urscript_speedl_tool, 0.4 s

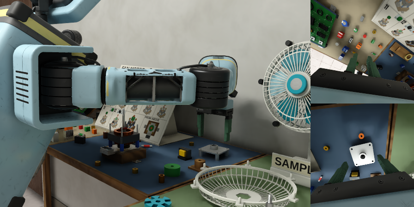R 196 298 1152, 0 100 0, 76 0 -64, 88. L -338 199 1466, 0 100 0, 87 0 -48, 29. Base. Camera 371, 0 17 99, 100 -1 0

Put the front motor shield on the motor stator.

speedl(in_tool([0.001, 0.001, 0.020, 0.00, 0.00, 0.00]), a=5) # right
rq_move(51) # right
speedl(in_tool([0.000, -0.002, 0.001, 0.00, 0.00, 0.00]), a=5) # left
rq_move(189) # left
set_base([0.000, 0.000, 0.000])
